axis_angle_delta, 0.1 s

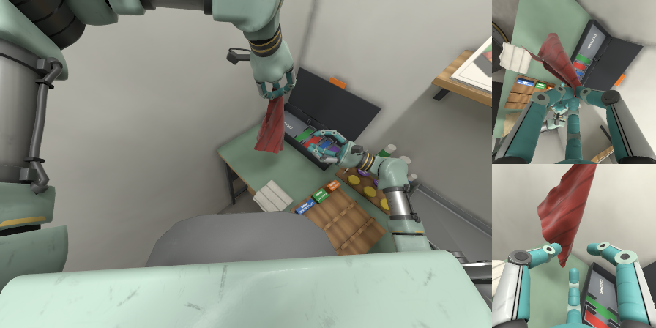R 485 -272 1020, 54 84 -3, 84 -54 -4, 47, tips 0 -31 147, 27 16 146, -27 16 146. L 514 -114 1215, 34 -33 -88, 94 14 31, 0, tips 0 9 145, 5 -4 144, -5 -4 143. Base. Head -3 56. Camera 97 -6 1490, 55 -3 -83, -5 -100 0

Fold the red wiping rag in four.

right thumb: 0.0 0.0 0.0; index: 0.0 0.0 0.0; middle: -0.1 0.1 0.0
left position: 0.0 0.0 0.0; gripper: 2.6; thumb: 0.0 -2.3 -1.5; index: -2.7 1.7 -2.4; middle: 2.6 1.5 -2.2
base: 0.0 0.0 0.0
